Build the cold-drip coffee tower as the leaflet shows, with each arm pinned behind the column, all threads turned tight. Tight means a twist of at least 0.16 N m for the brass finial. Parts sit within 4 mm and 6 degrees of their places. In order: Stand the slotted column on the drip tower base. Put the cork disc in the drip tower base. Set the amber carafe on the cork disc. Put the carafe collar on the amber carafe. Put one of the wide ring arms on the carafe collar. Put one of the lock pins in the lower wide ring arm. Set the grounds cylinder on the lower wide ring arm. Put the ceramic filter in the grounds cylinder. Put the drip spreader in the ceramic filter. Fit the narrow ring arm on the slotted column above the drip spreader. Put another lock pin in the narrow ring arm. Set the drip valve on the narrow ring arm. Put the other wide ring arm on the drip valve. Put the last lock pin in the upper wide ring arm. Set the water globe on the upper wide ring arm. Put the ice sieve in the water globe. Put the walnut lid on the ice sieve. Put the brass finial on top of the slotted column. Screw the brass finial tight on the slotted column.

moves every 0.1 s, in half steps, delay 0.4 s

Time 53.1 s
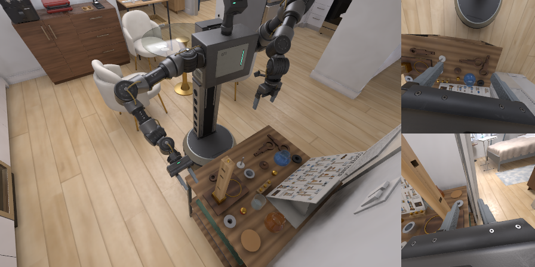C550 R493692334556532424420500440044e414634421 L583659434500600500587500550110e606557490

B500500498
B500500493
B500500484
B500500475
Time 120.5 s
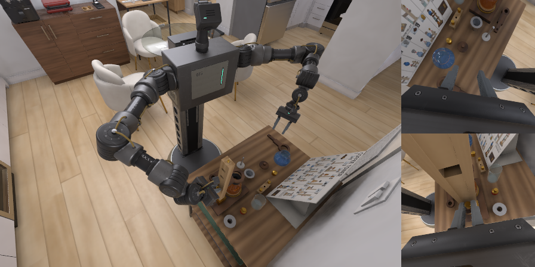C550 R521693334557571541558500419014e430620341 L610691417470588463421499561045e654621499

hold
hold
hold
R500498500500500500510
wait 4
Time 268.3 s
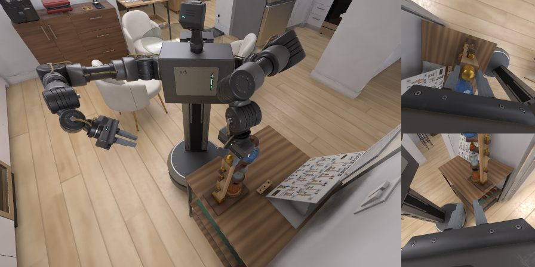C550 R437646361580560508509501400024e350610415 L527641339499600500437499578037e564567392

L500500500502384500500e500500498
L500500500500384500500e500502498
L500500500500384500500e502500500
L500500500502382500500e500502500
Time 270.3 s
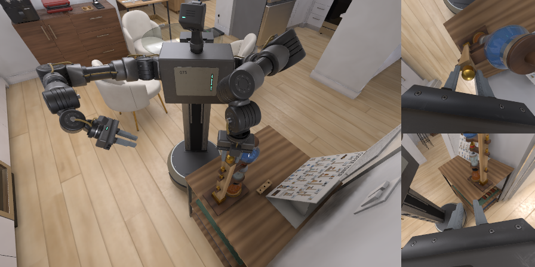C550 R437646361580560508509501400024e350610415 L527641339499600500599501486037e564567393

L500500500498610500500e502504498
L500500500498612500500e502504498
L500500500500612500496e500504496
L500500500500610498500e498500500
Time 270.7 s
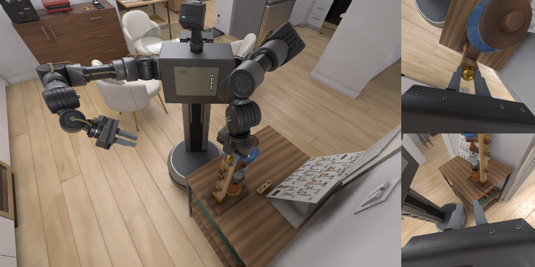C550 R437646361580560508509501400024e350610415 L527641339499600500576501434028e562564395

L500500502498612498500e498500500
L500500502498612500500
L500500500500612500500e500498502
L500500500500612500500e500502496
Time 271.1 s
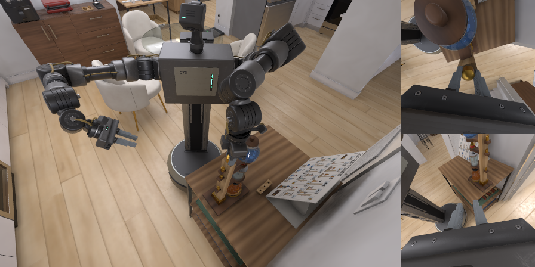C550 R437646361580560508509501400024e350610415 L527641339499600500499500400027e563564395

L500500500498612500500e502504496
L500500500498612500500e500500502
L500500502498614500500e500500502
L500500502498612500500e502500500
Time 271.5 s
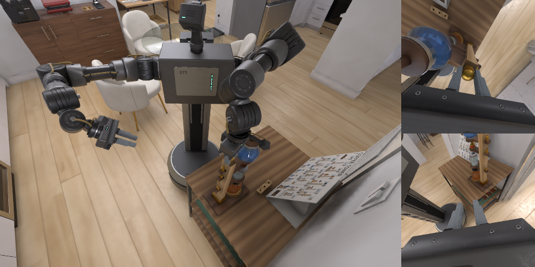C550 R437646361580560508509501400024e350610415 L527641339499600500429499430027e562564395

L502500500498610500500e502500500
L502500500500612500500e502500500
L502500500500612500500e502502498
L500500500498612500500e502502498
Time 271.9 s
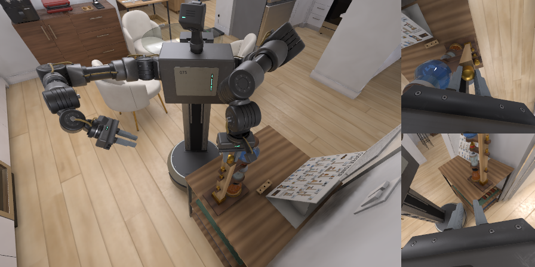C550 R437646361580560508509501400024e350611415 L527641339499600500400499501027e562564395

L500500500498612500500
L502500502500610500500e500498502
L502500502500612500500e502502498
L500500500500612500500e502502496
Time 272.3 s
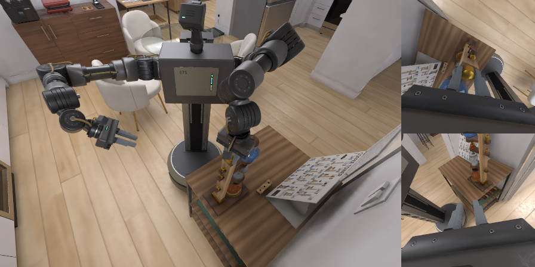C550 R437646361580560508509501400024e350610415 L527641339499600500429500571027e562564395

L500500500500612500500e498500500
L502500500498610500500
L502500500498602498500
L502500500498586498500
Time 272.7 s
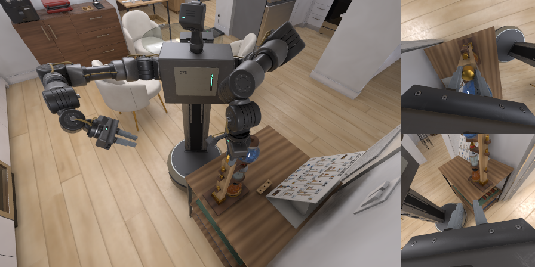C550 R437646361580560508509501400024e350610415 L527641339499600499499501600027e563564395

L500500500500552500500
hold
L502500500500504500500
hold
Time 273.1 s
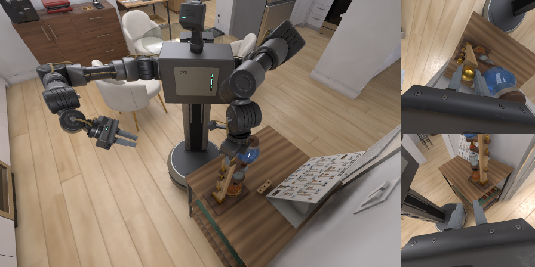C550 R437646361580560508509501400024e350610415 L527641339498600500568501573027e562562396

hold
L500500500500466500510
L500500500500432500500
L500500500502406500500
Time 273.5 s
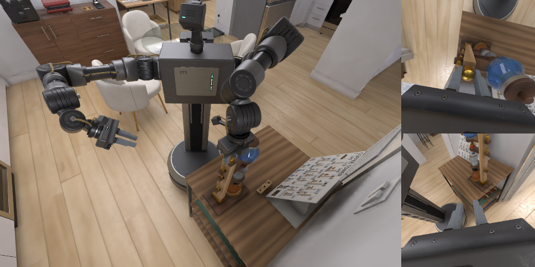C550 R437646361580560508509501400024e350610415 L527641339498600500583501555027e561561397

L500498500502396500500
L500500500502390500500
L500500500500390500500
L502500502500390500500e510514488
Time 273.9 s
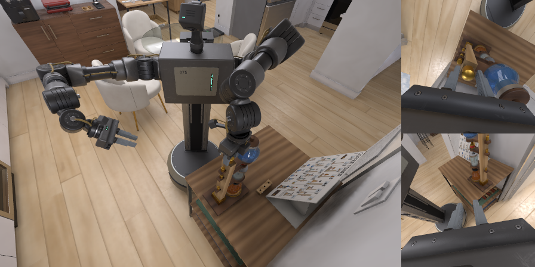C550 R437646361580560508509501400024e350610415 L527641339499600499569501572037e562562396

L502500502502388502500e506508494
L500500502502388502500e502504498
L500500500502388500500e498500500
L500498500500390500500e498500498
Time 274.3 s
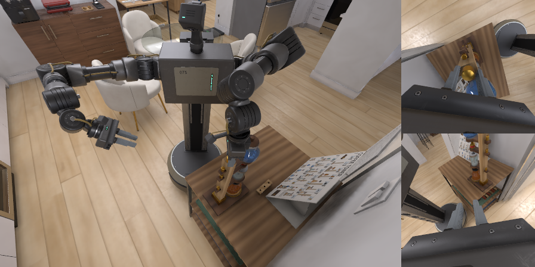C550 R437646361580560508509501400024e350610415 L527641339499600500502500600037e563566393

L500500500500388500500e500500498
L500502502502388500500e500500500
L500500500502388500500e498500500
L500500500502390500500e500502500
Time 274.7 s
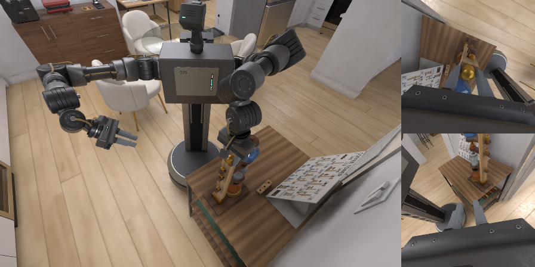C550 R437646361580560508509501400024e350610415 L527641339499600500431499572037e564567392

L500500500500388500500e500498502
L500500500500388500500e500496504
L500498500500388502500e502500500
L500498502502390502500e502502500
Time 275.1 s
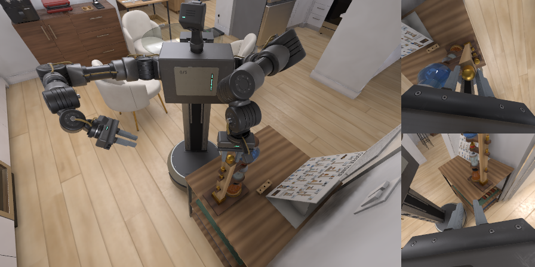C550 R437646361580560508509501400024e350610415 L527641339499600500400499493037e564567392

L502500502502388502500e500500500
L502500500502388500500e498500498
L500500500502388500500e498500498
L498500500502390500500e498500500
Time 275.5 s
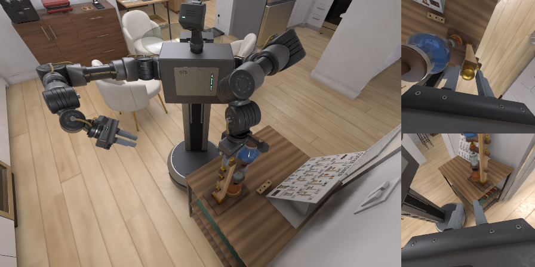C550 R437646361580560508509501400024e350610415 L527641339499600499427499432037e564567392

L500500502502388500500e500502500
L500500500500388500500e502500500
L502500500500388500500e502498502
L502500500502388502500e500498502
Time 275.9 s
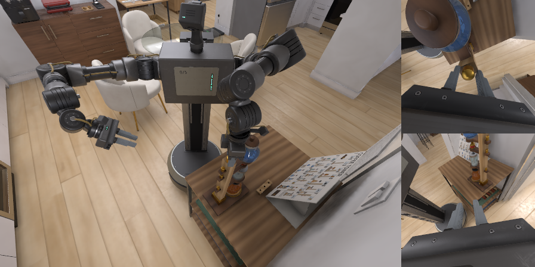C550 R437646361580560508509501400024e350610415 L527641339499600500506500400037e564567392

L500500500502392502500e500500502
L500500500502400500500
L500500500500420500486
L500500500500480500500
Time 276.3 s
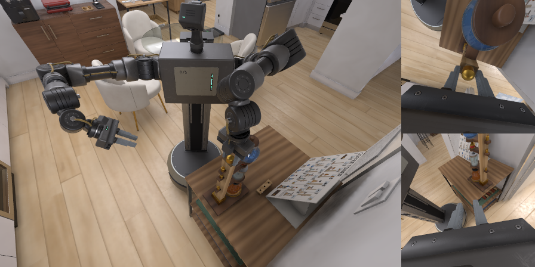C550 R437646361580560508509501400024e350610415 L527641339499600499568500427037e564567392

L500498500500544500500
L500498502498588500500e492478516
L500498502498604500500
L502498502498610500500
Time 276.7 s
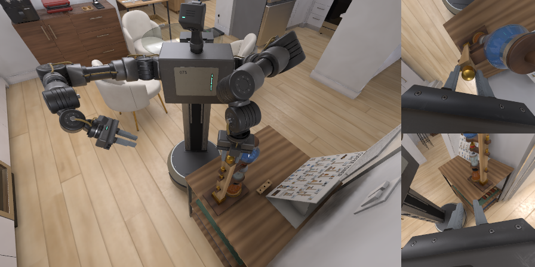C550 R437646361580560508509501400024e350610415 L527641339499600500599501490037e564568391

L500498500500612500500e494490508
L502498500498612498500e498496502
L502498500498612498500e500502498
L502498502498612500500
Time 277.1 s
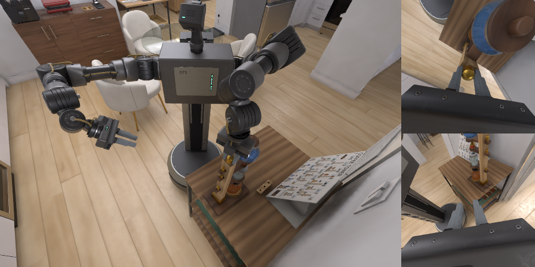C550 R437646361580560508509501400024e350610415 L527642339499600500576501436027e563566394

L500498500500612500500e498500502
L500498502500610500500e498500500
L500498500498612500500e498500500
L502498500498612500500e500498502
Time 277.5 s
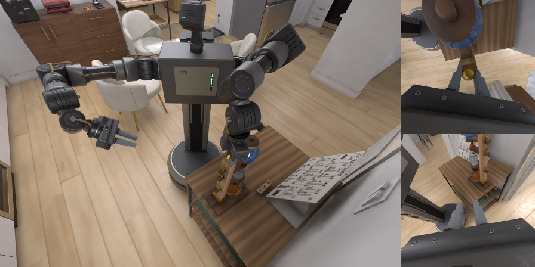C550 R437646361580560508509501400024e350610415 L527642339499600499508500400027e563564394

L502498502498612498500e500500500
L500498500498610498500e502502498
L500500500498610500500
L500500500498612500500e498498502
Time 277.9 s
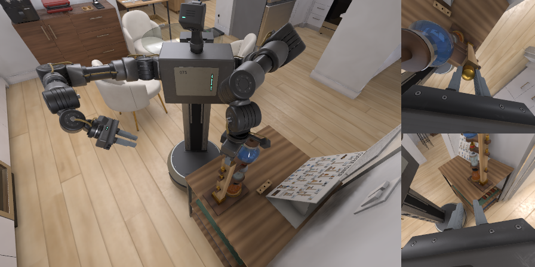C550 R437646361580560508509501400024e350610415 L527642339498600500444499417027e563564395

L500500502498614500500e500500500
L500500500500612500500e500502500
L500500500500610500500e500500500
L500498500498612500500e502502498
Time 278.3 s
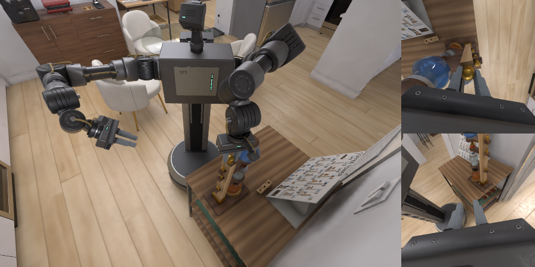C550 R437646361580560508509501400024e350610415 L527642339499600500402499480027e563564395

L500498502498612500500e504502498
L500498500500612500500
L500498500500610500500e498498502
L500498502498610500500e502502498
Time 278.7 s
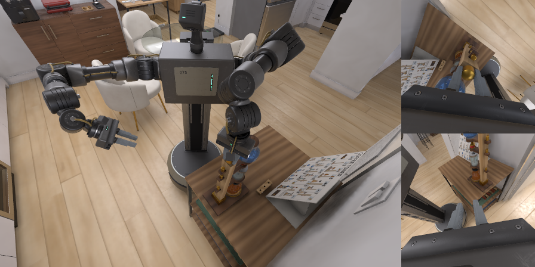C550 R437646361580560508509501400024e350610415 L527642339499600500422499563027e562564395

L500498502498610500500e504502498
L500500500500612500500e498498500
L500500500500610500500
L500498502498602500500
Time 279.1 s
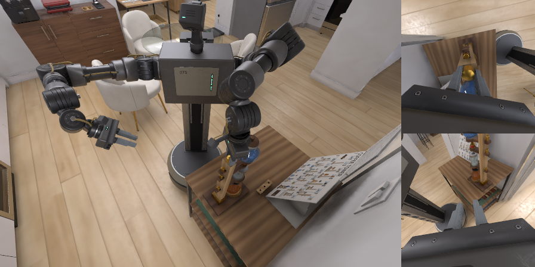C550 R437646361580560508509501400024e350610415 L527642339499600500489500599027e562564395

L500498502498584498500
L500498500500554498500
L502498500500522500500
hold
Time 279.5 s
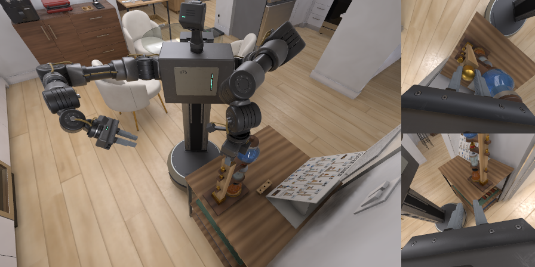C550 R437646361580560508509501400024e350610415 L527642339498600500561501579027e562563395

hold
hold
hold
hold
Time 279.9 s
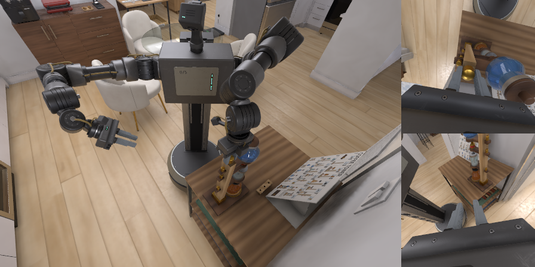C550 R437646361580560508509501400024e350610415 L527642339499600500583501556027e561561397

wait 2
L502498502500468500510
L500498502500432500500
L500498502502406500500
L500498500502396500500
L502500500502390500500
L500500500500388500500
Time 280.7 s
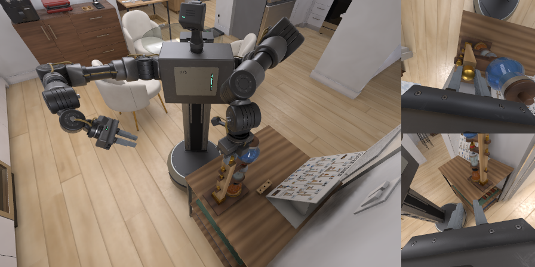C550 R437646361580560508509501400024e350610415 L527642339499600500582501557027e561562397

L500502500500390500500e510516490
L500500502500388500500e504510494
L500500502502388502500e502504498
L500500502502388502500e500498500
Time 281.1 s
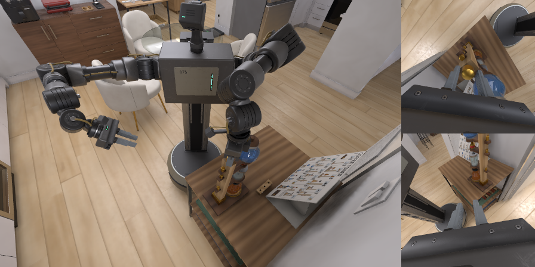C550 R437646361580560508509501400024e350610415 L527641339499600500520500598037e563565394

L500500500502388500500
L500500500502388500500e500502498
L500500500500388500500e500498502
L502498500500390500500e500496504
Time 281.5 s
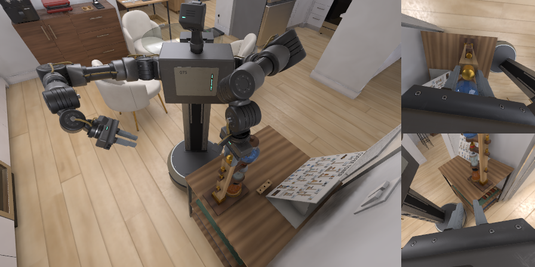C550 R437646361580560508509501400024e350611415 L527641339499600499446500584037e564567392

L500500502502390500500e500500500
L500500500502388502500e500498502
L500500500502388500500e498498502
L502500500502388500500e500500500
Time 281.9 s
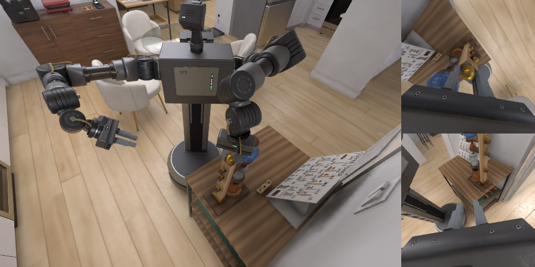C550 R437646361580560508509501400024e350610415 L527642339499600500402499521037e564567392

L500500500500390500500e500500500
L500500500500388500500e500498502
L500500502502388500500e500502500
L500498502502388502500e500500500
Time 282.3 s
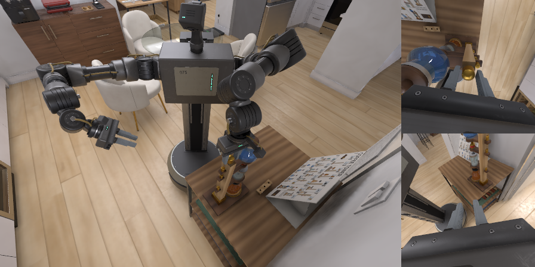C550 R437646361580560508509501400024e350610415 L527642339499600500416499446037e564567392

L500500500502388502500e500500500
L500500500500388500500e500500500
L500500500500388500500e500500498
L500500500502388500500e500500500
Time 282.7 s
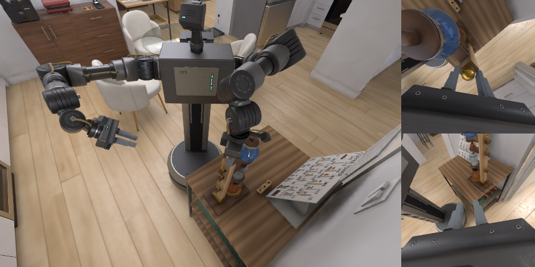C550 R437646361580560508509501400024e350610415 L527641339499600500477499403037e564567392

L502500500502390502500e500502498
L500500500502392502500e500500500
L500500500502398500500
L500498502500418500486
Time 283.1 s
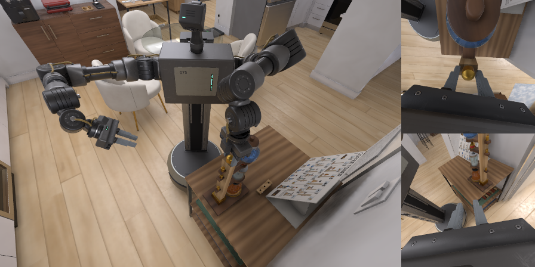C550 R437646361580560508509501400024e350610415 L527642339499600499553500415037e564567392

L500500502500480500500
L502500500500544500500e498488510
L500500500500588500500
L502500500498604500500
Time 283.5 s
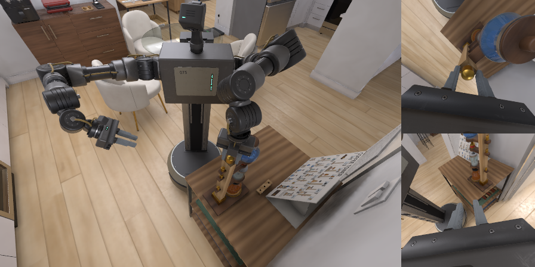C550 R437646361580560508509501400024e350610415 L527641339499600500596501474037e564568392

L500500500498612500500
L502500500498612500500
L502500500498610498500e496496504
L502500502498610498500e500502498
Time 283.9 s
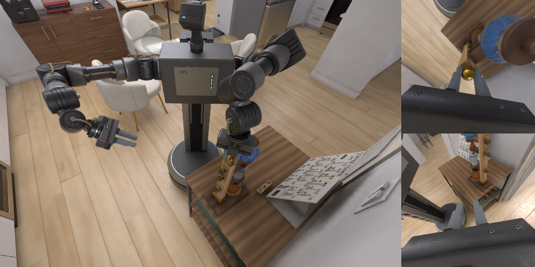C550 R437646361580560508509501400024e350610415 L527642339499600500592501460028e564567393

L500500500498612500500e500502498
L500500500498612500500e500500500
L502500500498612500500e498500500
L502500502498612498500e498498500
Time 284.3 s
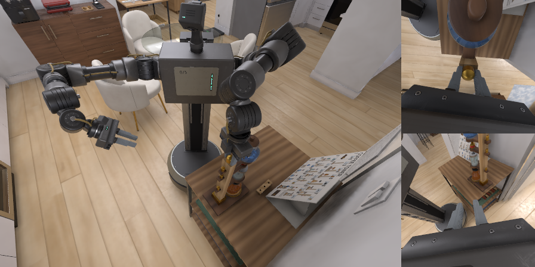C550 R437646361580560508509501400024e350610415 L527642339499600500537500407028e563564395

L502500500498612498500e498498500
L500500500500612500500e500500498
L502500502500612500500e500502498
L502500502498612500500e500500498
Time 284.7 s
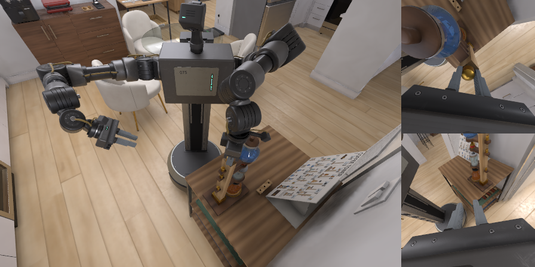C550 R437646361580560508509501400024e350611415 L527642339498600499461499408028e563564395

L500500502498612500500e500500500
L500500500498610500500e498500500
L500500500498610500500e498500500
L502500500500612500500e500500500
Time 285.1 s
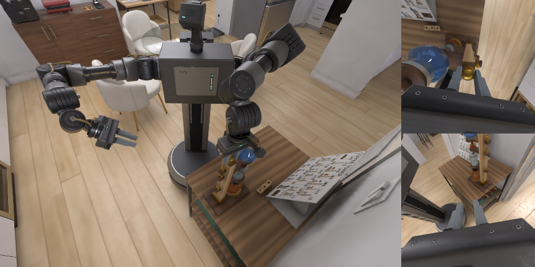C550 R437646361580560508509501400024e350610415 L527642339499600500408499462028e563564394

L502500502500612500500e502500498
L502500502498612500500e504500498
L502500502498612500500e502498502
L502500500500612500500e498500500
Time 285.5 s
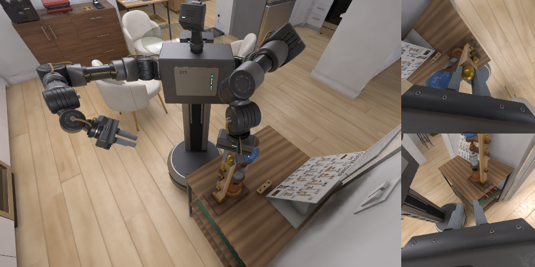C550 R437646361580560508509501400024e350611415 L527642339499600499407499538028e563564395

L500500500500612500500e498502498
L500500500500614500500e498500500
L502500500498614500500e500498502
L502500502498610498500
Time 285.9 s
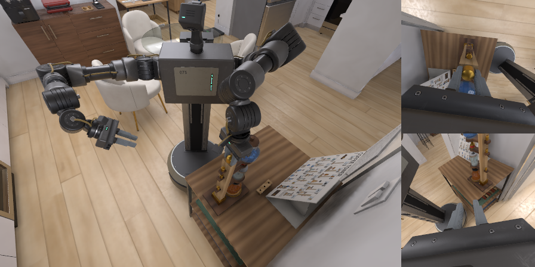C550 R437646361580560508509501400024e350610415 L527642339499600499461500592028e563564395

L502500502498600498500
L500500500500586500500
L502498500500552500500
hold
